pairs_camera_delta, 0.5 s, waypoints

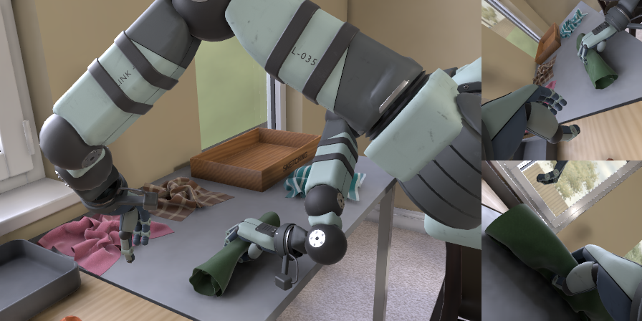R -15 183 882, -50 62 61, -66 -72 19, 3, tips 13 33 103, 18 49 105, 3 49 104, -11 47 102. L -168 138 725, 4 95 32, -14 32 -94, 39, tips 13 -14 104, 18 -65 105, 3 -66 105, -11 -66 102. Base. Camera 1223, -4 -94 -33

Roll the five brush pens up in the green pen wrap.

R: position x=+1 y=+2 z=-1 rotation rx=+0.1 ry=+1.0 rz=+0.3 grip=-3 thumb thumb_x=+1 thumb_y=+6 thumb_z=-2 index index_x=+0 index_y=-4 index_z=-1 middle middle_x=+0 middle_y=+0 middle_z=+0 ring ring_x=+0 ring_y=-1 ring_z=+0 | L: position x=+0 y=+0 z=+0 grip=+1 thumb thumb_x=+0 thumb_y=+0 thumb_z=+0 index index_x=+0 index_y=+1 index_z=+0 middle middle_x=+0 middle_y=+0 middle_z=+0 ring ring_x=+0 ring_y=+1 ring_z=+0 | base forward=+0 left=+0 turn_left=+0.0
